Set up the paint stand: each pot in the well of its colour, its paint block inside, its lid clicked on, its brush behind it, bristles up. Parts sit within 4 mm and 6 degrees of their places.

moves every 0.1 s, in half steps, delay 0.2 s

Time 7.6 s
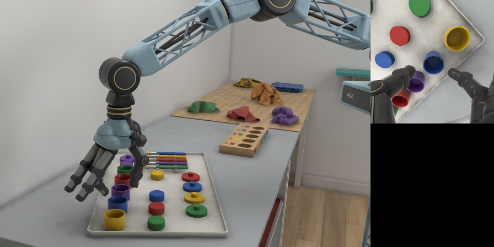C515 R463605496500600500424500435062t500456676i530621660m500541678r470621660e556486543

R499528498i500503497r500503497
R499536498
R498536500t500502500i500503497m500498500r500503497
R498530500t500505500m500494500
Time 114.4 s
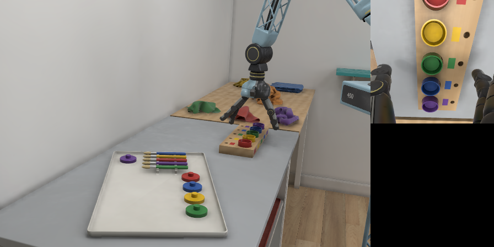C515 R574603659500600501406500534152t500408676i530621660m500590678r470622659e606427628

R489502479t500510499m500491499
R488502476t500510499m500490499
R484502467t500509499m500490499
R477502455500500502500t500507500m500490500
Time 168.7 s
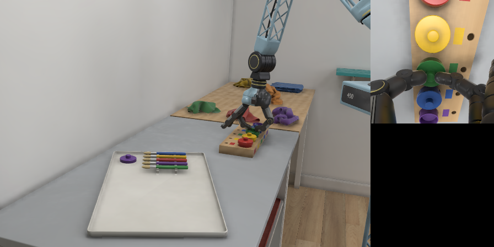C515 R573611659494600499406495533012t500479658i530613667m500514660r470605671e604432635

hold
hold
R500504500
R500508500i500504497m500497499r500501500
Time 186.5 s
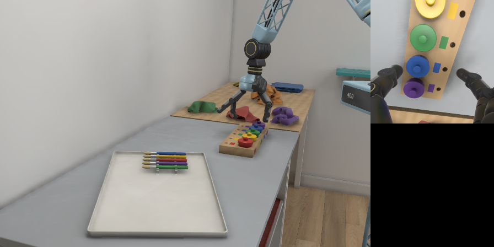C515 R570600674495600495401496513102t500432676i530624657m500557678r470622659e615429641

R454502445490472499500t500509500m500488500
R456504445492472500500t500509500m500488500
R458504448492472500500t500509500m500488500
R454504445490472498500t500509500m500488500
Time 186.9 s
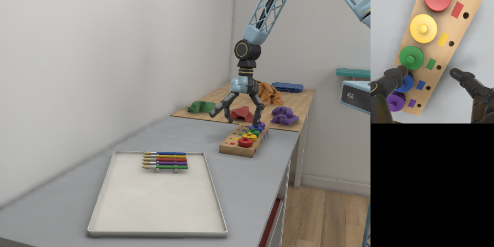C515 R562601664497599488400496495081t500440676i530624657m500545678r470622659e611431642

R454504445490472498500t500510500m500489500
R456504445490470498500t500511500m500489500
R458504446491472496500t500512500m500494500
R454504447493472496500t500512500m500494500
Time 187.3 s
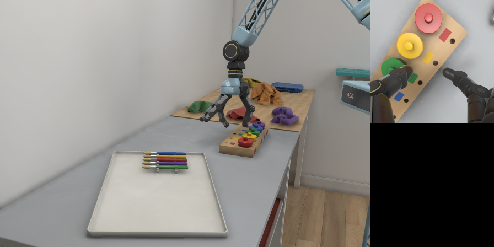C515 R552601651502598481404497472054t500452676i530624657m500529678r470622659e606434641

R454504445493472496500t500512500m500496500
R457504443493472496500t500512500
R456504445493472496500t500512500
R454504445493472494500t500502499m500497499r500502498
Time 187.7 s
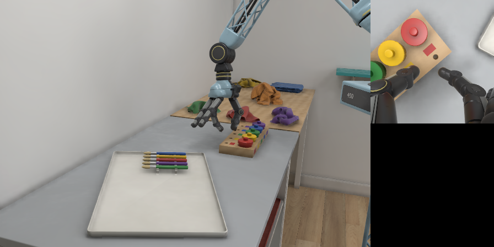C515 R543602639510597476412497453032t500465676i530624657m500521678r470622659e598439640

R454504445493472494500t500503498i500498502m500493497r500500499
R454504445493472494500t500503500i500500499m500499500r500502498
R454504445493472494500m500502501
R455504443494472492500t500503501
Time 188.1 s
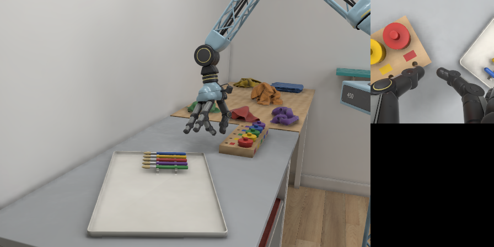C515 R533603627519595475424498435020t500473675i530624658m500517677r470621660e590445636

R457504443496472493500t500501500m500500499
R457504443496472493500t500502500m500501500r500505496
R455504443496472493500t500502500i500505496
R455506443496472493500r500503497
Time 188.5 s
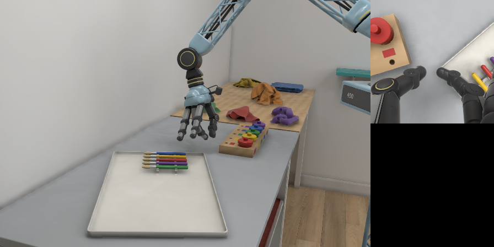C515 R524604616529593476439498421018t500477676i530620662m500518678r470621660e580452632

R455506443496472493500
R457504443498472493500i500504496
R455504443498472491500
R455504441498472491500
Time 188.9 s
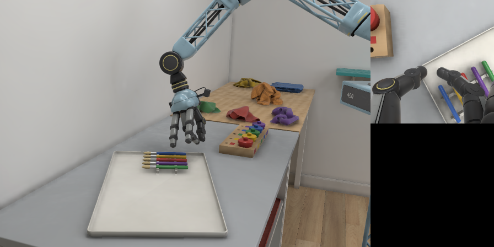C515 R515605604539590479456498410017t500478676i530622659m500519678r470624657e570461625

R455506443498472491500i500504496
R457504443498472491500
R457506443500472492500
R457506443500472492500
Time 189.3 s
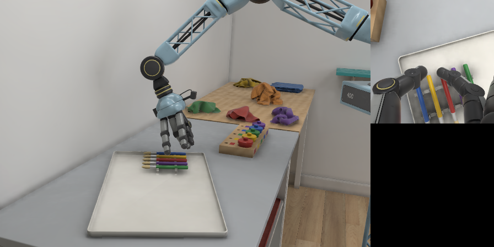C515 R506605592548587487476499403017t500478676i530622660m500519678r470625657e561472615

R457506443500474494500i500504496
R462506447501478494500
R465506452501484496500
R466506456501488496500i500503497
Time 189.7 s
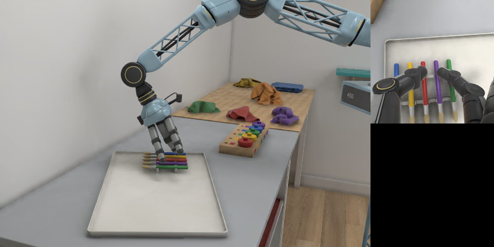C515 R497606581555584497495499400017t500478676i530622659m500519678r470625657e553484602

R471506461500490498500
R481508470
R488506482i500503497
R490508489500500500500
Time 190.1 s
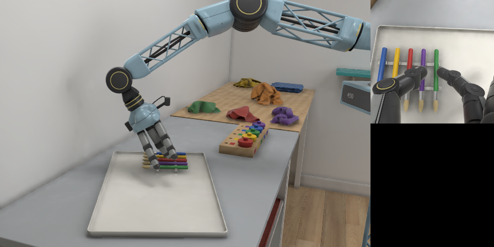C515 R490608571557582503506499400017t500478676i530622660m500519678r470625657e549494592

R492506492
R495504495i500503497
hold
hold
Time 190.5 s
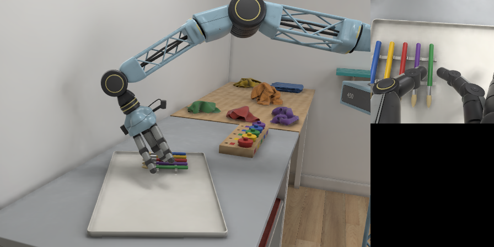C515 R487609568557582503506500400017t500478676i530621661m500519678r470625657e547498589

Ri500503497
R500502500
R500514502i500503497
R500526502i500503497
R500532502i500506494
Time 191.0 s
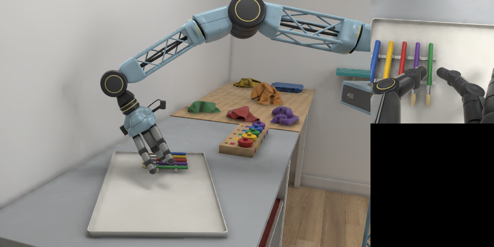C515 R487609568557582503506500400017t500478676i530619662m500519678r470625657e547499589

R498530501t500502500m500498500
R500524502t500505500m500495500
R500516502
R500506502t500505500m500495500
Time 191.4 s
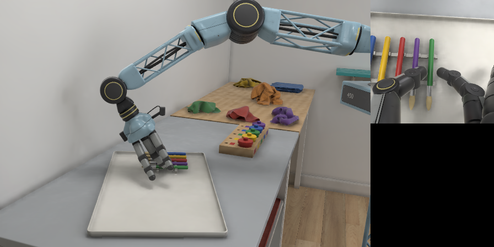C515 R487615568557582503506499400016t500479676i530618663m500519678r470625657e546504588

R500502500t500502500m500495500
Rt500499500m500498500
Rt500503499i500505495m500496498r500499501
Rt500506497i500502498m500492496r500494505
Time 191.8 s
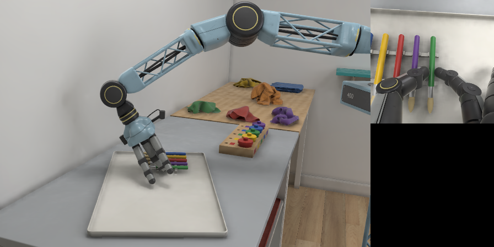C515 R487617569557582503506500400007t500483676i530619662m500514678r470625657e546505588

Rt500509496i500498502m500489495r500493506
Ri500495504r500492506
Rt500508497i500494504r500492506
Ri500494504r500492506
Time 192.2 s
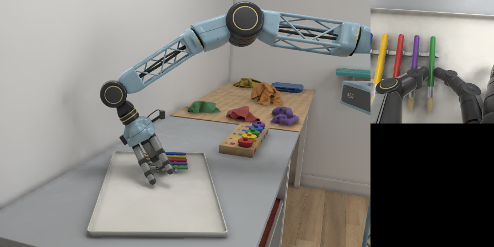C515 R487618569557582503506500400005t500483675i530617664m500512678r470620661e546505588

Ri500495504r500492505
R500498500i500493504r500492505
R500492500r500492505
R500482500r500492505
